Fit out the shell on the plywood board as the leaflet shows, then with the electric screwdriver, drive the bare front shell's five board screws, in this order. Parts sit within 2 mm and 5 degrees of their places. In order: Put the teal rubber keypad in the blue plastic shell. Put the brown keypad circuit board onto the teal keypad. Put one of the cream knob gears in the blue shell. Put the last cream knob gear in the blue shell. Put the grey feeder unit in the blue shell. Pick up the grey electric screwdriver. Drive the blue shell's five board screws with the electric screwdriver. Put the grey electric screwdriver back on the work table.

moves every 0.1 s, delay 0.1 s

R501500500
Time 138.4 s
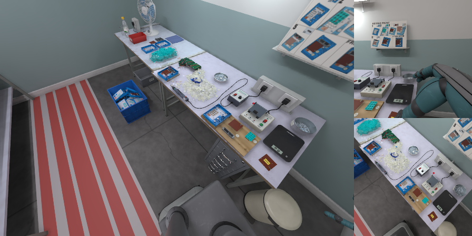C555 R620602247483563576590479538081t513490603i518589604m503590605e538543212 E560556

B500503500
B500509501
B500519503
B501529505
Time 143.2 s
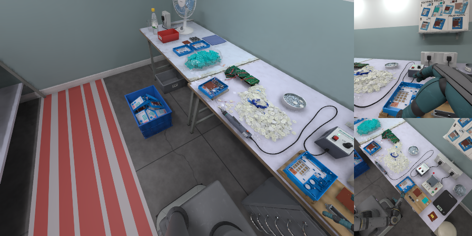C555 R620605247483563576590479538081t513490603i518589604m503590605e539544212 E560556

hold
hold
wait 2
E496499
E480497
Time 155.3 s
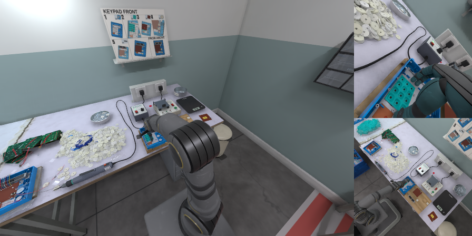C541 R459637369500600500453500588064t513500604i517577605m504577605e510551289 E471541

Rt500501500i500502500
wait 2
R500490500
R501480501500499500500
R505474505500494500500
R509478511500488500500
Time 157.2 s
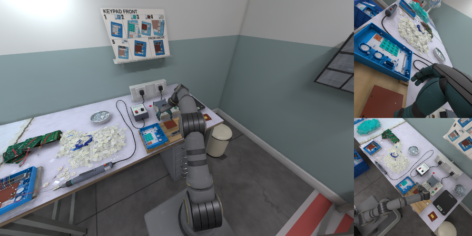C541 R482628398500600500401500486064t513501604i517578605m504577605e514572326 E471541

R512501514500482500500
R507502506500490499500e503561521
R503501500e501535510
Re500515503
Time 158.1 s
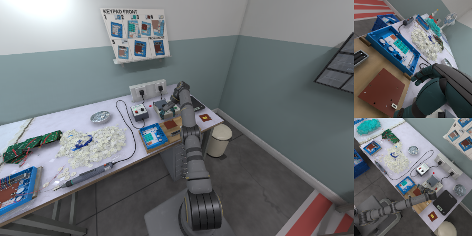C541 R486629403500600500406500465064t513501604i517578605m504577605e516601340 E471541

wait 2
Rt500499500i500501500m500498499
Rt500496500i499505500m500482494
Rt500492500i497509500m500467481
Rt500490499i496509499m501465468
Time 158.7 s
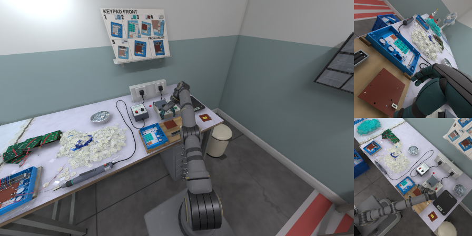C541 R486629403500600500406500465063t513500604i517579605m504573604e516601340 E471541

Ri496506499m502477467
Rt500496499
hold
Rm500499494
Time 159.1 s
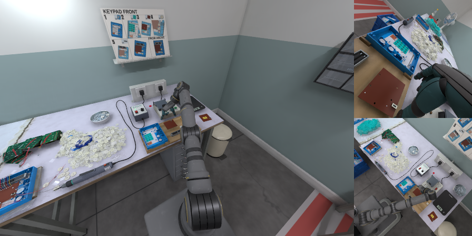C541 R486629403500600500406500465060t513490604i513588604m505538569e516601340 E471541

hold
R499499499 B500499500
R498499498 B501497500
R497500497 B501496500
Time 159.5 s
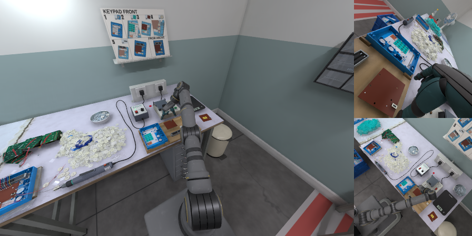C541 R486629403500600500406500465060t513490603i513587604m505537563e516602340 E471541

R497500498 B501496500
R497500498 B501497500
R498499499
hold
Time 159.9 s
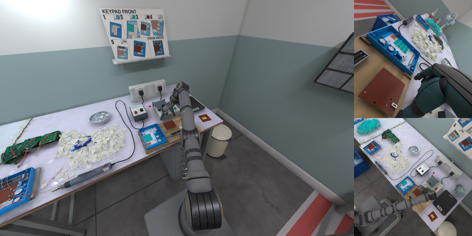C541 R483627402500600500406500465060t513490603i513587604m505537563e514605341 E471541

hold
hold
B500499500
B502491500
B505477500
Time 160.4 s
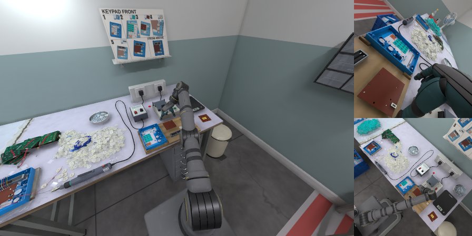C541 R484630400500600500406500466060t513490603i513587604m505537563e514608338 E471541

B508467500
B508468500
B505480500
hold
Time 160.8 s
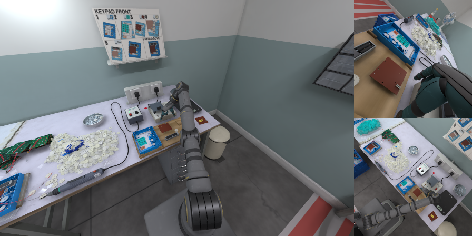C542 R483630403500600500406500465060t513490603i513587604m505537563e513608341 E471541

hold
hold
hold
hold
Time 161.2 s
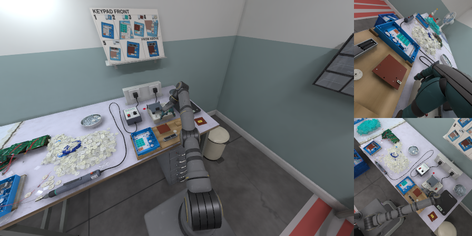C540 R482629403500600500406500465060t513490603i513587604m505537563e513607341 E471541

hold
R498500500500499500500
R495500500500498500500
R492501499500496500500e495475496
R491502497500494500500e493468492
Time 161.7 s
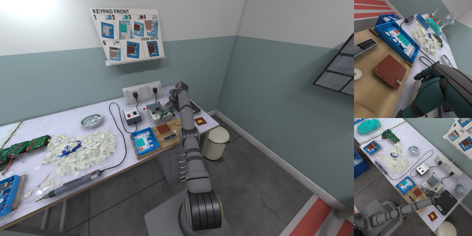C540 R481629402500600500407500464060t513490603i513587604m505537563e512606341 E471541

R491503493500493500500e493462489
R491505489500493500500e493463487
R491505485500493500500
R493505484500494500500
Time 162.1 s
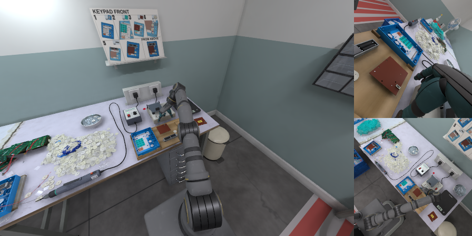C540 R478631400500600500410500457060t513490603i513587604m505537563e510594338 E471541

R496504486501495500500
R498503491
R499501496
hold
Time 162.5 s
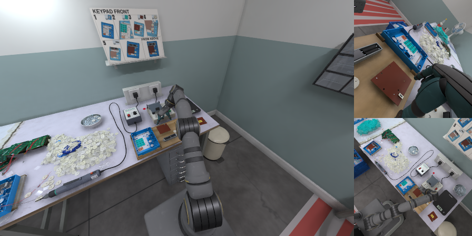C540 R476632396500600500412500452060t513490603i513587604m505537563e509584334 E471541

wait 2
Ri501502499m500500506
Ri503502500m499508525
Ri505502500m498531539
Rm499551535
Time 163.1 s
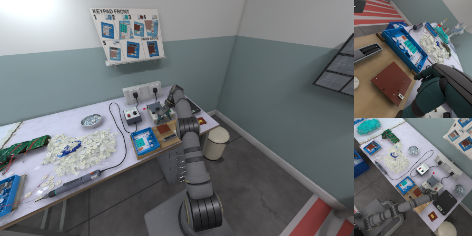C540 R476632395500600500412500452059t513490603i514587605m505536571e509584333 E471541

Rm499546518
Rm500524503
Rm500510499
hold
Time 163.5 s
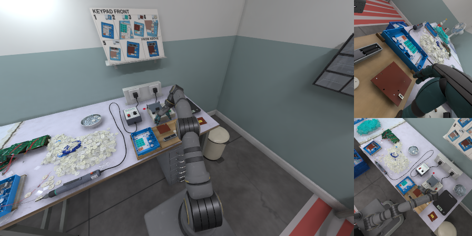C540 R476632395500600500412500452081t513490603i518589604m503586605e509584333 E471541

R500500497
R499502491
R498504484499499500500
R497505479
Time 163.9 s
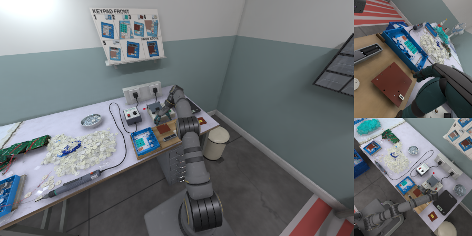C540 R476632394500600500412500452081t512490603i518589604m503589605e509582332 E471541

R497506480
R497508485
R498510491
R499511496
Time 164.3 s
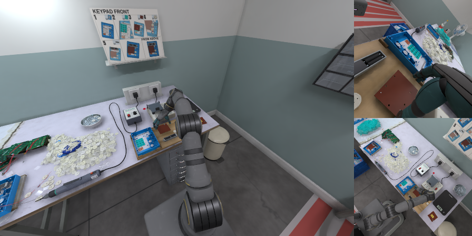C540 R475635388500600500413500451081t512490603i518589604m503589605e508575328 E471541

R500509499
R501506500
hold
hold
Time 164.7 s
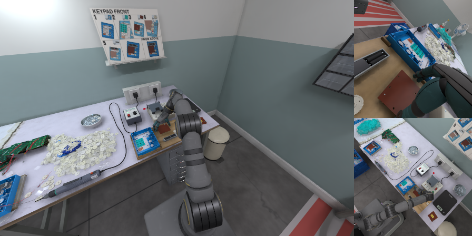C540 R475638387500600499413500451081t512490603i518589604m503589605e508575327 E471541

hold
Rt500501500i500499500m500498500
Rt500504501i500495501m500494500
Rt500506501i500495501
Rt500508501i500493501m500494500
Rt500507500i500494500m500494500
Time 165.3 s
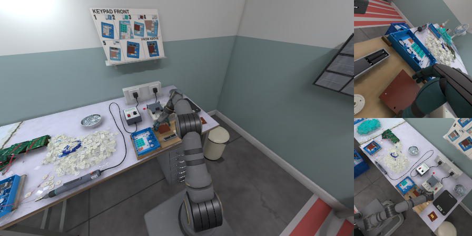C540 R475638387500600499413500451079t513493604i518585605m503585605e508575327 E471541

Rt500505500m500495500
Rt500499500i500501500m500499500
Rt500506501i500499500m500499500
Rt500510501i500496501m500498500
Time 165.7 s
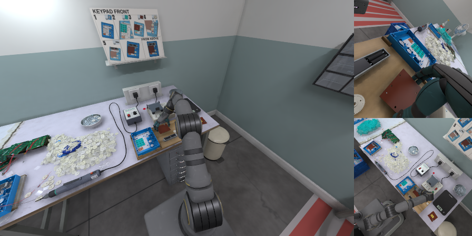C540 R475638387500600499413500451072t513496604i518581605m503581605e508575327 E471541

hold
Ri500495501m500496500
Ri500494501
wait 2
R500495500
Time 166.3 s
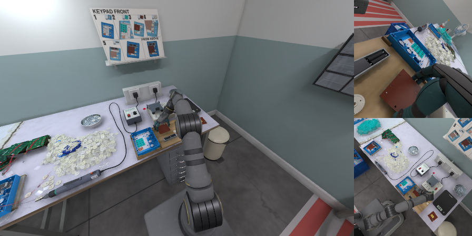C540 R475638387500600499413500451070t513498604i518581605m503581605e508575327 E471541

R500490500
R498483499500501500500
R496480497500503500500
R492482493500511500500
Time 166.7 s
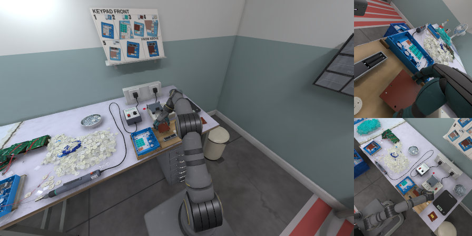C540 R475635387500600499412500452070t513498604i518581605m503581605e508574327 E471541

R489489489500519500500
R485494484500527500500
R482498482500530500500
R481499480500532500500
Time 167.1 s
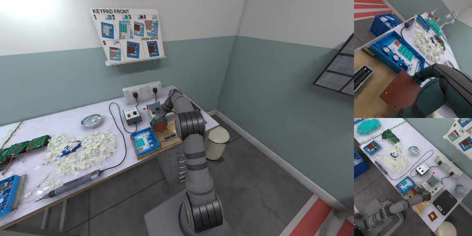C540 R470631383500600500404500473070t513498604i518581605m503581605e508567320 E471541

R481500480500532500500
R481499480501532500500
R480499480500532500500
R480499480500532500500
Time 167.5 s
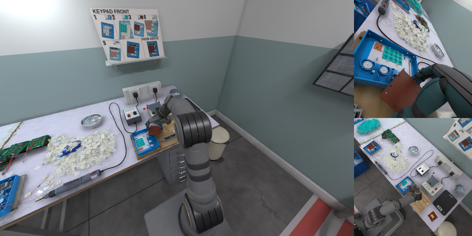C540 R464631376500600500401500512070t513498604i518581605m503581605e508557307 E471541

R479499480500532501500
R480500480500532500500
R480500480500532500500
R480500480499532500500
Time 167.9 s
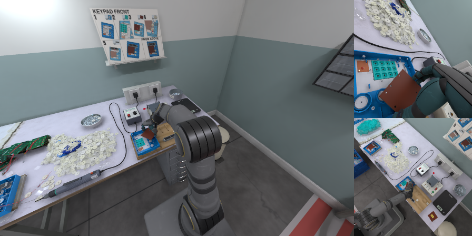C540 R457631369500600500413500549070t513498604i518581605m503581605e509552295 E471541

R480499480500532501500
R480499480500531501500
R481500482500528501500
R485504487500522501500
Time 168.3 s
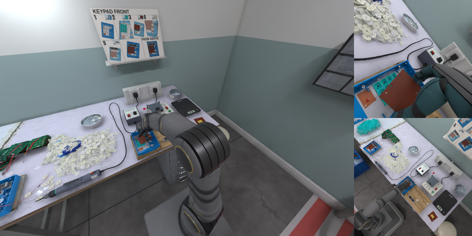C540 R450631362500600500436500577070t513498604i518581605m503581605e510550287 E471541

R490507492500515501500
R496506496500508501500
R499503499
hold
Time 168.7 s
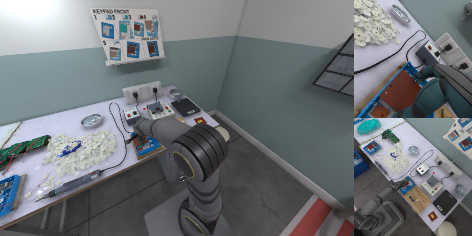C540 R446633358499600500451499587070t513498604i518581605m503581605e509550285 E471541

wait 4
R501500501
hold
hold
hold
R500504502500500501500
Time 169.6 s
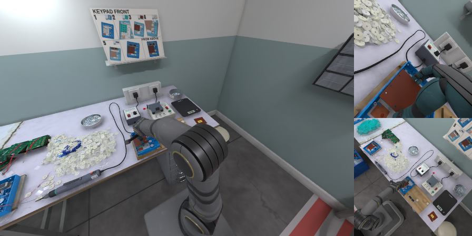C540 R446633359498600500451499587070t513498604i518581605m503581605e509550285 E471541

R501507503
R501510503
R501509502500500501500
R500506501
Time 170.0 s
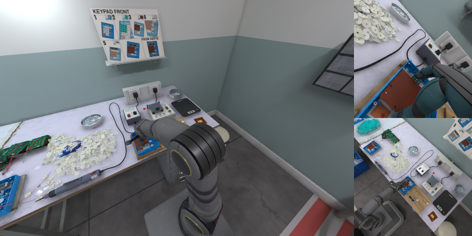C540 R447636359497600500451499587070t513498604i518581605m503581605e508550286 E471541

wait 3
R501500500
hold
R501501500
R501501500
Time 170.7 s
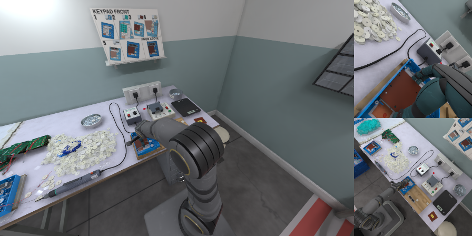C540 R447637359497600500451499587070t513498604i518581605m503581605e508551287 E471541

R501502500
R501502500
R500503500
hold
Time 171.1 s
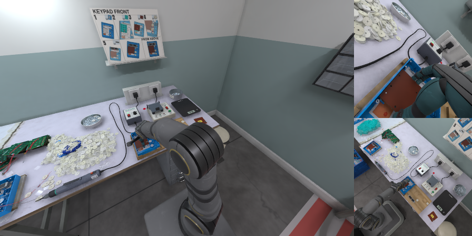C540 R447637359497600500451499587070t513498604i518581605m503581605e507551287 E471541

R500503501
R500500501
Ri499496500
hold
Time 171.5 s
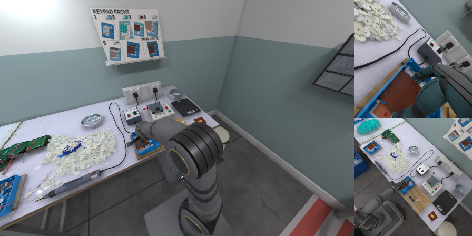C540 R447638359497600500451498587070t513498604i518580606m503581605e507551287 E471541

hold
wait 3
R500500500
R499500500499499500500
hold
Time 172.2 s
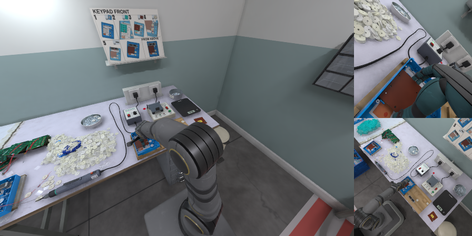C540 R447638359497600500451499587070t513498604i517581605m503581605e507551287 E471541

hold
R500501500500500500500
hold
R500502500
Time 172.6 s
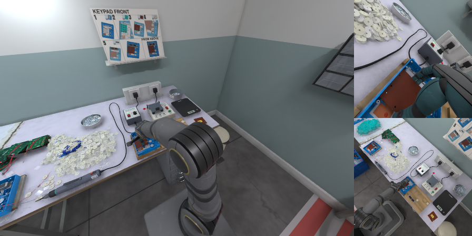C540 R446637359497600499450499587070t513498604i517581605m503581605e507551287 E471541

hold
hold
R500500501
hold
hold
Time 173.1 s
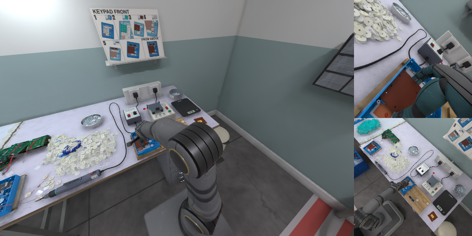C540 R446638359497600500450499587070t513498604i517581605m503581605e507551287 E471541

Rt499509501i501496501m501497501
hold
hold
R501500500
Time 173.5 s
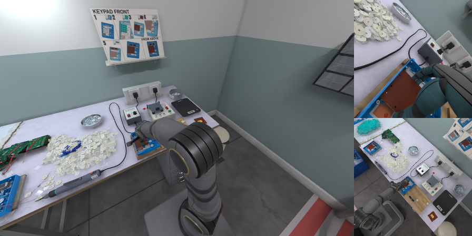C540 R446637359497600500450499587070t512498604i518581605m503581605e507551287 E471541

hold
hold
hold
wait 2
R501499500t501508501
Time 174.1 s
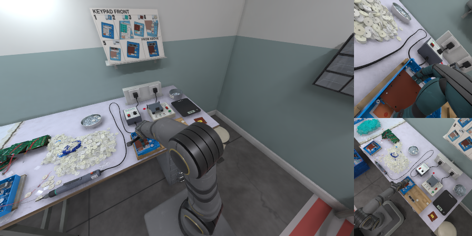C540 R447637359497600500450499587070t512499604i518581605m504581605e507551287 E471541

hold
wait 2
R499499501501501497500
R499499501503502495500
hold
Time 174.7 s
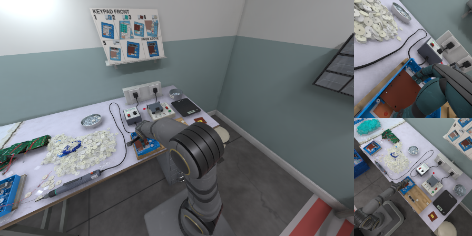C540 R447637359497600499450499587070t512498604i518581605m504581605e507551287 E471541

R500500501
hold
hold
Rt502508501i499495501m499496500
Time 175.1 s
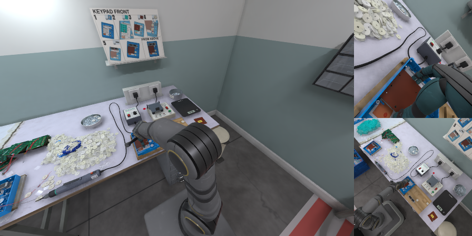C540 R447637359501600502452499588070t512498604i518581605m504581605e506551287 E471541

R500500500
hold
hold
R500500501500499500500
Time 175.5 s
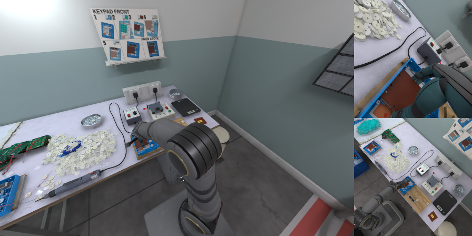C540 R447637359501600502452499588070t514498604i517581606m503581605e506551287 E471541

R500500501500498500500t499508501m501497500
hold
R501500500
R501500500500499500500
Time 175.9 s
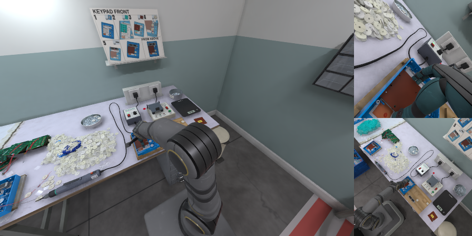C540 R446637359501600502450499587070t514498605i517581606m503581605e506551287 E471541

hold
hold
hold
Rt499506501i500497500
Rt500502500i500499500m500499500
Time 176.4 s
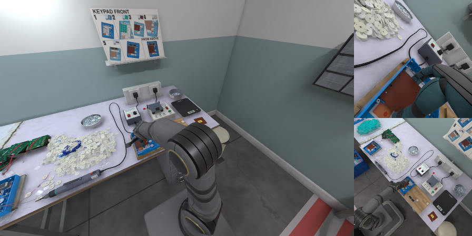C540 R447637359501600502450499586070t513498605i517581606m504581605e507551287 E471541

Rt500499500i500501500m500501500
Ri500502500m500502500
Rt500498500i500502500m500502500
Rt500499500
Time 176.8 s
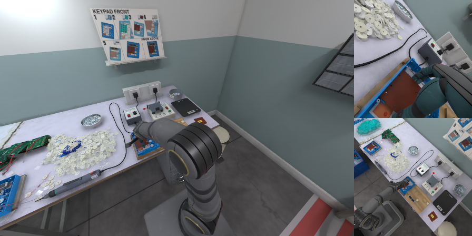C540 R447637359501600502450499586073t513497604i517582605m504582605e507551287 E471541

Rt500499500i500500501
hold
Ri500499500
hold
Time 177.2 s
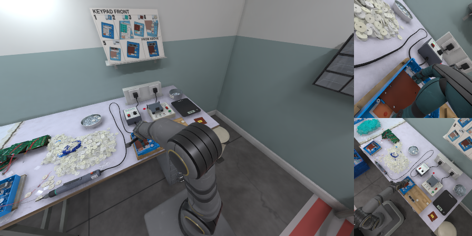C540 R447637359501600502450499586076t513495604i517584606m504583605e507551287 E471541

hold
R501500500500502500500i501503499
R501500499500503500500i501507498
Ri501508497
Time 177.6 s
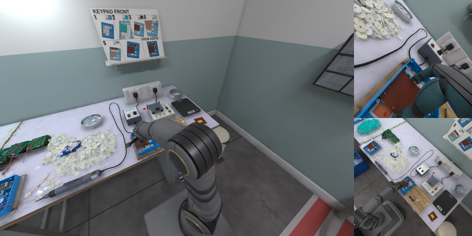C540 R447637359501600502450499587074t513495604i517580607m504583605e507551287 E471541

R501501499i500505497
R501501499i500501499
hold
R500500501
